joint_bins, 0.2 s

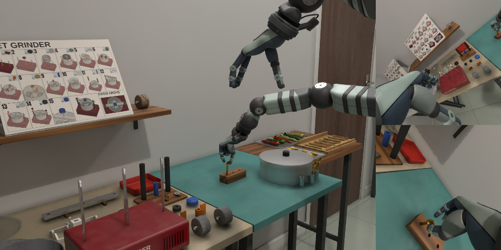R joints 95 29 63 47 46 4 -51, 696 -329 94, -1 -1 -100, 96 -27 -1, 10, tips 13 23 104, 12 56 105, 5 37 62, -8 34 55. L joints 170 40 65 107 85 -31 -29, 402 211 479, 0 0 -100, -100 0 0, 81, tips 13 10 103, 18 -89 104, 3 -89 105, -11 -90 102. Torso joints 736. Base. Camera 160 973 573, 47 -85 -23, -88 -48 -2

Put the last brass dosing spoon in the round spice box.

124 128 127 127 124 129 129 32 128 128 128 128 128 128 128 128 128 128 128 128 128 128 128 128 128 128 128 255 128 128 128 128 128 128 128 128 128 128 128 128 128 128 128 128
